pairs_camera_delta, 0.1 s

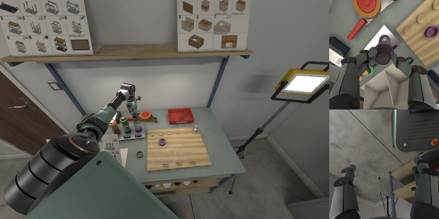R 241 924 563, 11 66 74, -79 -39 47, 126, tips 0 -75 146, 12 74 147, -12 74 147. L -234 36 861, -1 71 70, 74 47 -47, 30, tips 0 24 146, 12 -23 147, -12 -24 146. Base. Head 35 43. Camera 1699, 0 -73 -69

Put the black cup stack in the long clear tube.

R: index index_x=+0 index_y=+0 index_z=+0 | L: position x=+0 y=-14 z=-15 rotation rx=+0.0 ry=+0.3 rz=+0.2 grip=+23 thumb thumb_x=+0 thumb_y=+14 thumb_z=+0 index index_x=+0 index_y=-14 index_z=+0 middle middle_x=+0 middle_y=-14 middle_z=+0 | base forward=+0 left=+0 turn_left=+0.0 | head pan=-0.1 tilt=+0.0
